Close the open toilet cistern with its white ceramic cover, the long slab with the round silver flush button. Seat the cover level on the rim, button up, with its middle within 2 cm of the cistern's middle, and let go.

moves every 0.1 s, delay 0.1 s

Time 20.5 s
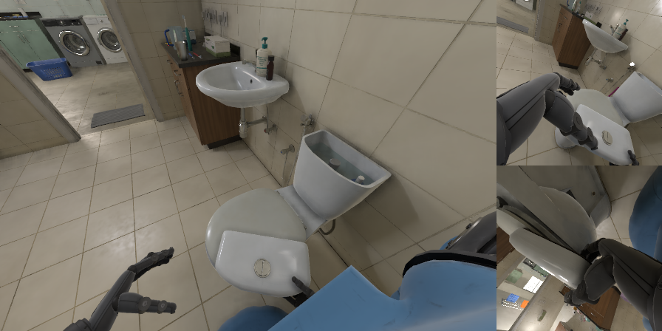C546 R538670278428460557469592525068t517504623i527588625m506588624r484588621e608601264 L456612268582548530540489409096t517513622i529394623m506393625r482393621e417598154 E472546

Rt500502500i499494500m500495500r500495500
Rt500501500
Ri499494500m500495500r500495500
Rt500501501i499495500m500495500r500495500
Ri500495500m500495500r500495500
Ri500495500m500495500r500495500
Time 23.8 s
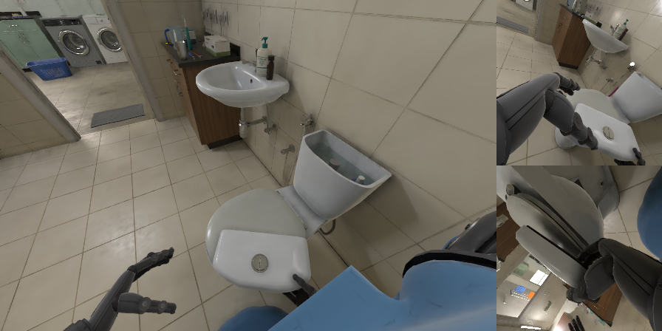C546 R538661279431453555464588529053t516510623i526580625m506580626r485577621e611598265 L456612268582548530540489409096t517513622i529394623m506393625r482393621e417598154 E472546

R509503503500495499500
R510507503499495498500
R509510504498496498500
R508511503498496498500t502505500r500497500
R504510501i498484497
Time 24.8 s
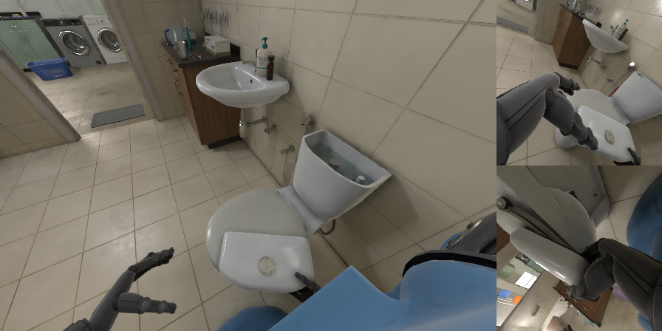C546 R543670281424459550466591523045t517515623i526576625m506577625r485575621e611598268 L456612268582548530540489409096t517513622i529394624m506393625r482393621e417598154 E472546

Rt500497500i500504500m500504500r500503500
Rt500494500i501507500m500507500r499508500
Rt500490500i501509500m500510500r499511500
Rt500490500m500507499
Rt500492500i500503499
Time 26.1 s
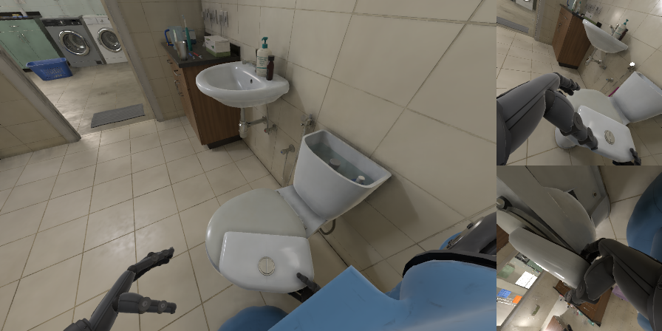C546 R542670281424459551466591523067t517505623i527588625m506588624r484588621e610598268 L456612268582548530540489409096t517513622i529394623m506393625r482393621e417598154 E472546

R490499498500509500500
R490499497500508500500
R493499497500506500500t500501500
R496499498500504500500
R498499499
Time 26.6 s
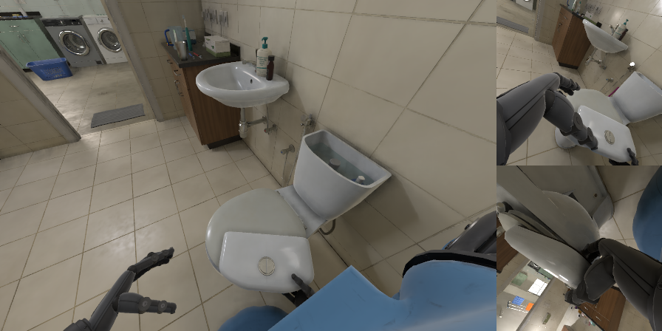C546 R538670280432460561470592527067t517505623i527588625m506588624r484588621e608601263 L456612268582548530540489409096t517513622i529394624m506393625r482393621e417598154 E472546

R499499500501501501500
R500499500
R500499500500500500500t500501500i499494500m500495500r500495500
hold
Ri499495500m500495500r500495500
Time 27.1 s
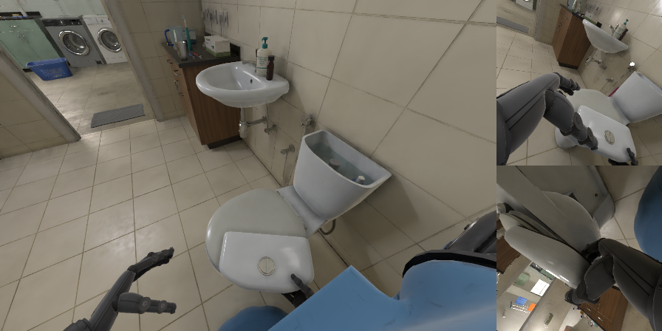C546 R538670280433459562470591528064t517505623i527585625m506586624r484586621e607602262 L456612268582548530540489409096t517513622i529394624m506393625r482393621e417598154 E472546

Ri499495500m500495500r500495500
Ri500495500m500495500r500495500
Ri500495500m500495500r500495500
Ri500495500m500495500r500495500
Ri500495500m500495500r500495500
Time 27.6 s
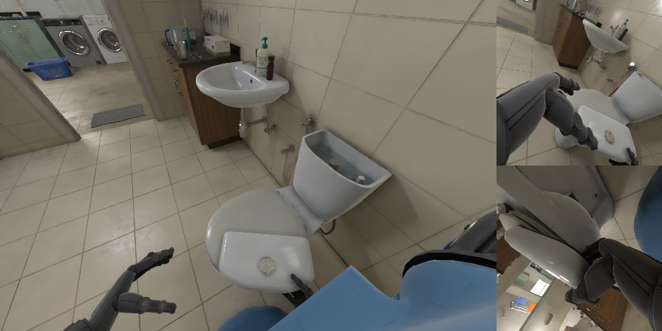C546 R538670280433459562470591528056t517505623i526577625m506578624r485578621e607602262 L456612268582548530540489409096t517513622i529394624m506393625r482393621e417598154 E472546

Ri500495500m500495500r500495500
Ri500495500m500495500r500495500
Ri500495500m500495500r500495500
Rt500504500i500499500m500501500r500495500
Rt501515500i500495499m500498499
R500498499t501526498i499489497m500495498
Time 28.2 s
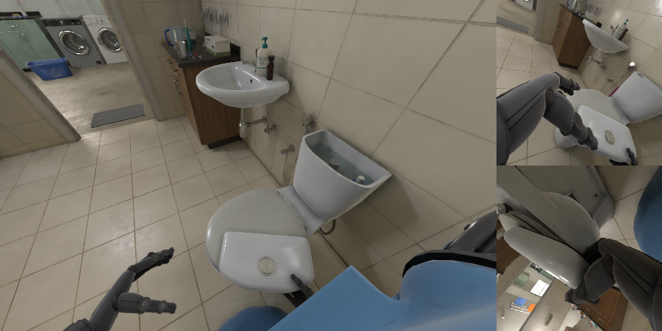C546 R538670280433460562470591527050t517506623i526572625m506572625r485571621e607602262 L456612268582548530540489409096t517513622i529394624m506393625r482393621e417598154 E472546

Rt502530496i499484496m500491498r500495499
Rt501523496i499483495m500490497r501493498
Rt502523495i498478494m500486497
hold
hold
hold
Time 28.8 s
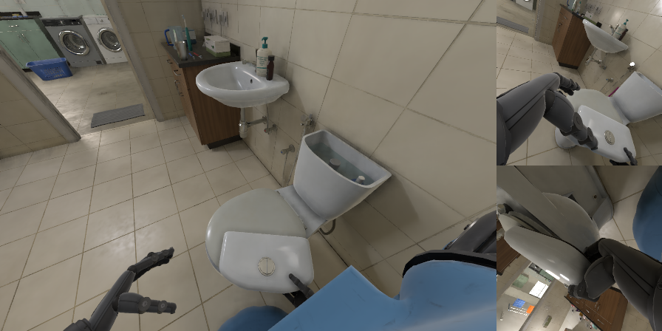C546 R538671280432461562472592527036t517518623i526571625m506571625r485571621e608601262 L456612268582548530540489409096t517513622i529394624m506393625r482393621e417598154 E472546

hold
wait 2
R499496500
hold
hold
R498493500503500504500e496502504
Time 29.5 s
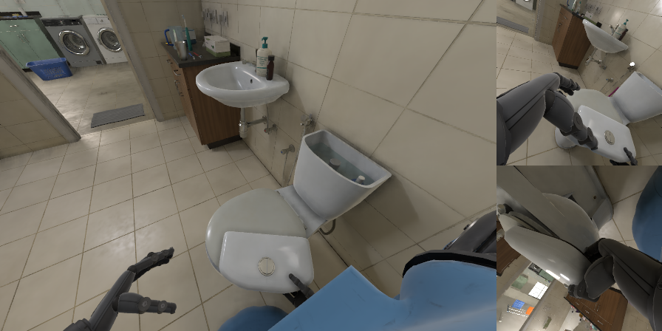C546 R538670280432462563472592526036t517518623i526571625m506571625r485571621e608601262 L456612268582548530540489409096t517513622i529394623m506393625r482393621e417598154 E472546

R498490500504500505500
R498486501505500506500
R498481501506500507500t502524495i498479495m500487497r500495499
R498478502
R498475502r500495499
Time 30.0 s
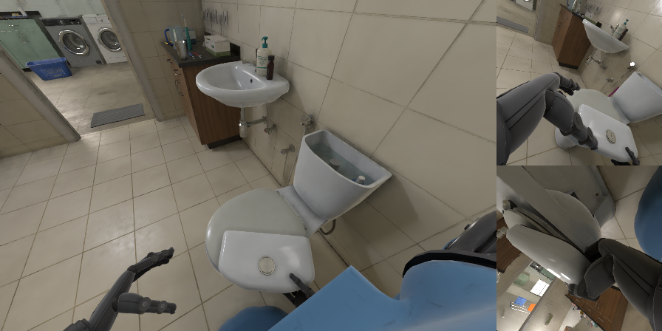C546 R538666280433459562470591528037t517520623i526574625m506574625r485573621e609600263 L456612268582548530540489409096t517513622i529394624m506393625r482393621e417598154 E472546

R498477502
R498482502
R498489501i498477494m500485496r500495499
hold
hold
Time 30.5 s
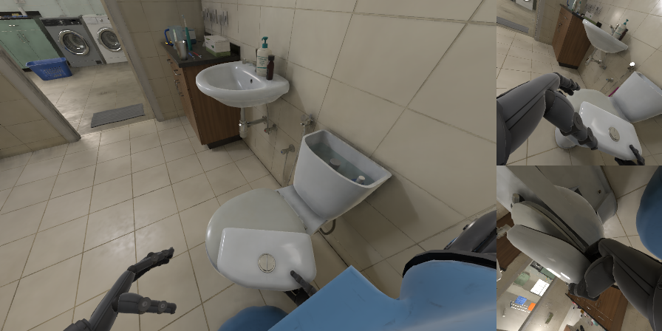C546 R538660280433459562471591528037t517521623i526575626m506575625r485574621e613596265 L456612268582548530540489409096t517513622i529394623m506393625r482393621e417598154 E472546

R498491501 L500497499
R498486501505500506500e499497491 L500491499501500500500e497493502
R499479502e501489484 L500484499e495485501
R499473501r500495499e501484484 L501479498e496480502
R498469501505500506500e502482485 L500475498e496479502
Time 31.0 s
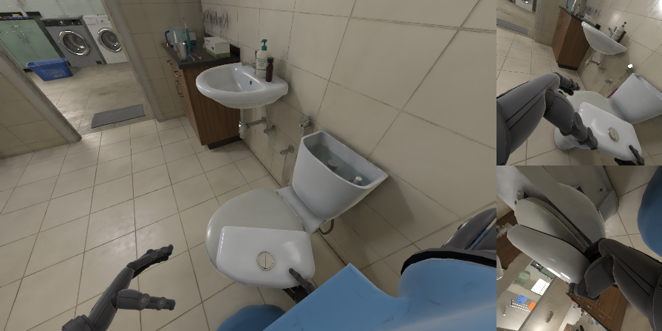C546 R537660282433459561470591528037t517522623i526575625m506576625r485575621e614597263 L455611269582548530540490409096t517513622i529394624m506393625r482393621e415599156 E472546

R498467501506500508500e503481486 L500472499e496480503
R499470501507500509500e501483489 L500475499e497481503
R499475500e499485491 L500480499e498482502
R498476500e500484492 L500481499e499482501
R498476501504501505500e500483493 L500481499e499481501
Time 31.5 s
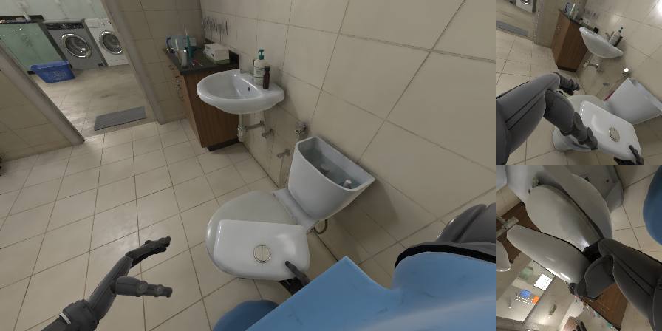C546 R534659287434456560467590530037t517522623i526575625m506576625r485575621e614597261 L452610275582548530540490409096t517513622i529394624m506393625r482393621e410600161 E472546

R498474501e500483493 L500481499e499480501
R499474500505501506500e501482492 L500480499e499480501
R498474501e500483493 L500480499e499481501
R498475501505500507500e500483493 L500481499e499481501
R499476501e501483493 L500481499e499481501
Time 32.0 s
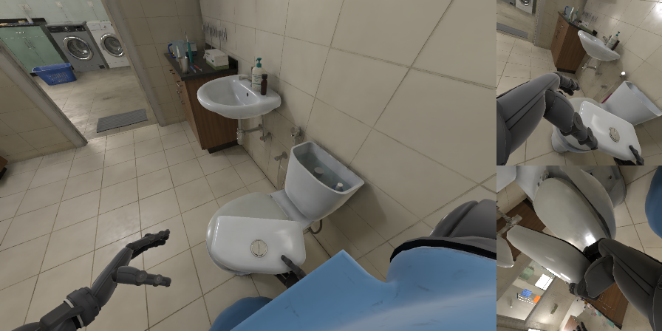C546 R531659292434455561467590530037t517522623i526575625m506576625r485575621e612598261 L449611279582548530540490409096t517513622i529394623m506393625r482393621e407600166 E472546

R499476500e501483492 L500482499e499481501
R499479500505501506500e499484492 L500485499e500481501
R498484501e497488492 L500490499e500483501
Re495496494 Le500490501
R499494500
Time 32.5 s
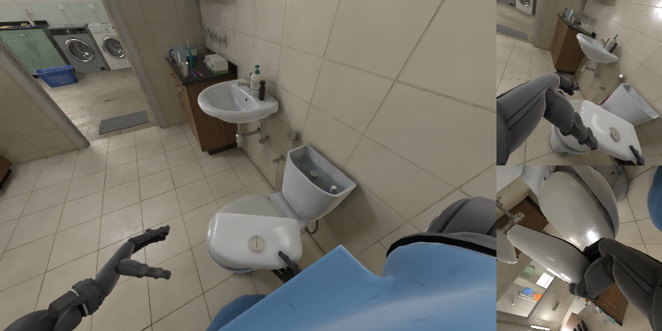C546 R529661296434455560466589531037t517522623i526575625m506576625r485575621e610599260 L448613283582548530540490409096t517513622i529394624m506393625r482393621e404599169 E472546

hold
hold
hold
R501489502
R504486504
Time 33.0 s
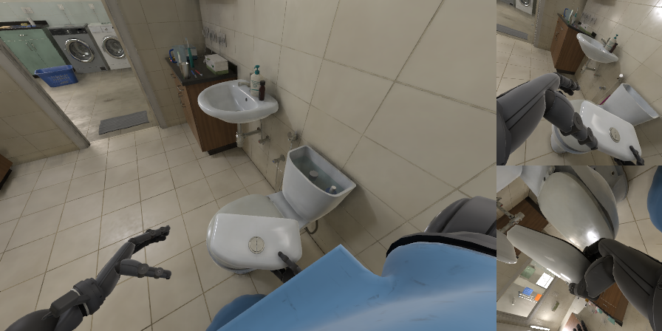C546 R529662295435455560466589531037t517522623i526575625m506576625r485575621e610599259 L448613283582548530540490409096t517513622i529394623m506393625r482393621e404599169 E472546

R507481506
R510477507505502506500
R514471508505505506500
R517466509504507506500
R519459510504511507500
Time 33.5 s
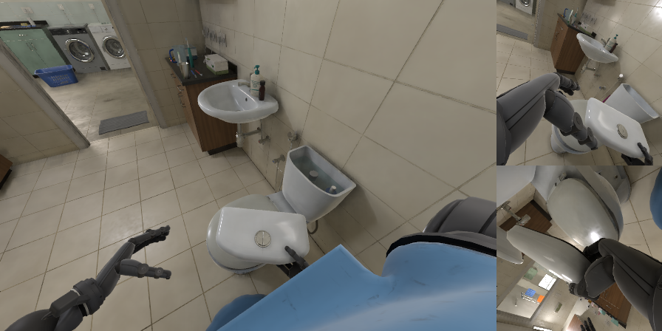C546 R536653298437455563468589532037t517522623i526575625m506576625r485575621e616593260 L448613283582548530540490409096t517513622i529394624m506393625r482393621e404599169 E472546

R519455509504514507500
R518457509505516506500r500496499
R518462509505517506500
R517467509505518506500
R517471510506518506500
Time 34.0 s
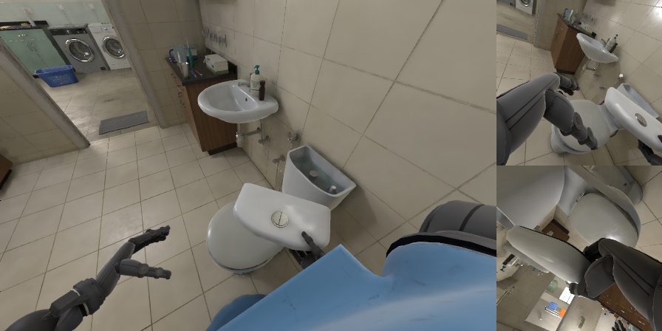C546 R548636304456456579478590538037t517522623i526575625m506576625r485576621e625583257 L447613283582548530540490409096t517513622i529394623m506393625r482393621e404599169 E472546

R517476511506518505500
R517479512506518505500
R518483514506517505500
R519486516506517504500
R522490517506517503500e494508496
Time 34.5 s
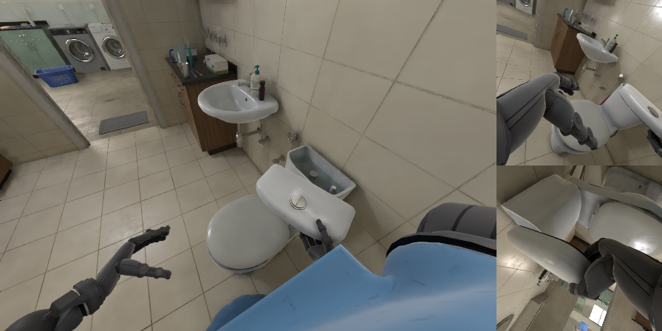C546 R559628310485456589490590542037t517522623i526575625m506577625r485576621e626582251 L447613283582548530540490409096t517513622i529394623m506393625r482393621e404599169 E472546

R524492519506518503500e493509498
R529493524507517502500e495507501
R533494526507515502500e498504504
R535494526507512501500e502499508
R534495524507508501500e505494511
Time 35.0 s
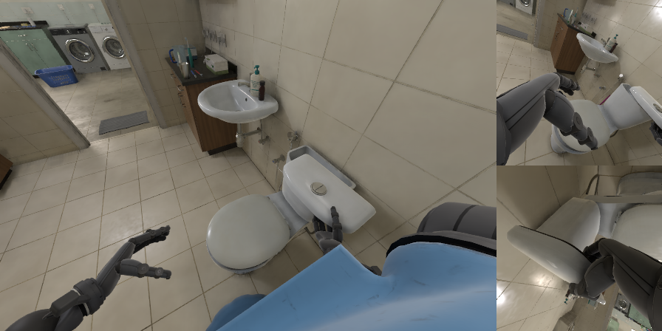C546 R575628322514458590502591542037t517522623i526576625m506577625r485576621e624584251 L447613283582548530540490409096t517513622i529394623m506393625r482393621e404599169 E472546

R532495521507504501500 L499498498500500500500
R529497518507502500500
R525497516
R522497514
R517496511
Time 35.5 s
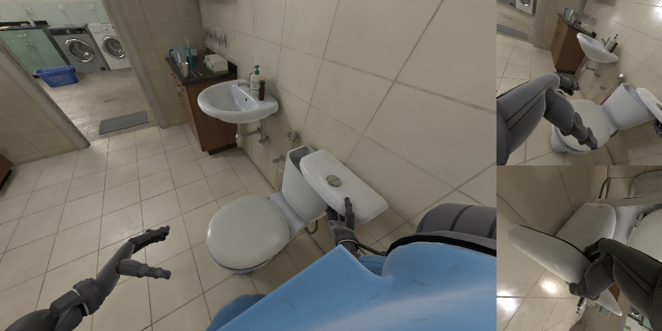C546 R591631332520458589504591542037t517522623i526576625m506577625r485576621e628578256 L447613283582548530540490409096t517513622i529394623m506393625r482393621e404599169 E472546

R513496509
R509494507
R506493505
Re498503504
hold
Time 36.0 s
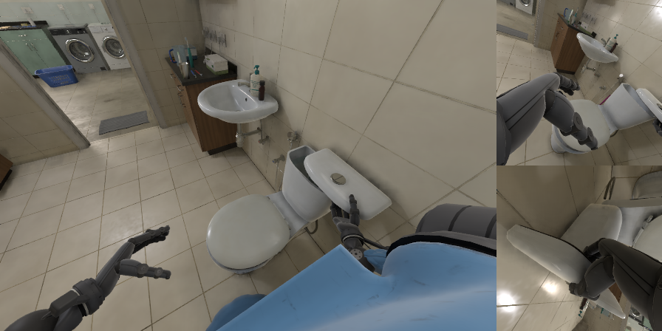C546 R597632336520458589504591542037t517522623i526576625m506577625r485576621e629575259 L447613283582548530540490409096t517513622i529394623m506393625r482393621e404599169 E472546

R500492501
hold
R501492501508500498500
hold
R500493501508500498500
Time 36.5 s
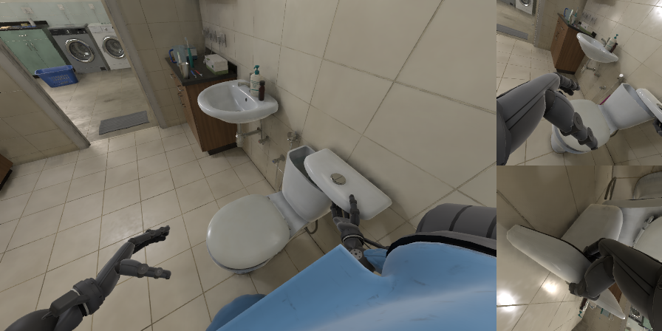C546 R597633336519458589505591542037t517522623i526576625m506577625r485576621e630575260 L447614283582548530540490409096t517513622i529394624m506393625r482393621e404599169 E472546

R501495502508500497500
R503499504507500496500
R505503505505499497500
R505506504505499497500
R503506503506500498500
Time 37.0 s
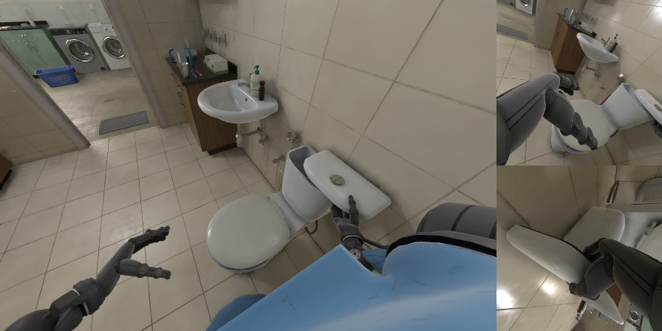C546 R599636337516458589508591541037t517522623i526576625m506577625r485576621e629576260 L447614283582548530540490409096t517513622i529394624m506393625r482393621e404599169 E472546

R500504502505500500500
R499502501503500502500
R500499501503500502500
R500498500503500501500
R500502499497500500500t501511498i499488498m500492499r500498500
